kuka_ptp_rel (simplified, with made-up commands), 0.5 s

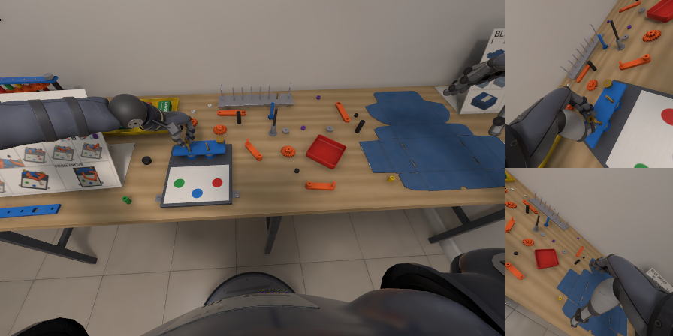R joints 45 122 -39 119 110 -52 8, 379 -479 1128, 0 0 -100, 100 0 0, 96, tips 15 -12 123, 21 106 124, 4 106 125, -13 107 122, -28 104 102. L joints 95 42 -116 98 -110 34 -146, 586 140 895, -1 0 -100, -82 57 0, 8, tips 13 -33 124, 24 -56 125, 5 -58 125, -10 -43 56, -22 -42 51. Torso joints 694. Base. Camera 121 -10 1394, 55 -8 -83, -14 -99 0

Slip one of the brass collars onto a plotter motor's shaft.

L: PTP_REL {A1 -0.24, A2 0.25, A3 -0.08, A4 0.13, A5 -0.37, A6 -0.21, A7 0.09}
L: GRIP(0.0)
L: SET_thumb({thumb_x 1.3, thumb_y 0.6, thumb_z -1.0})
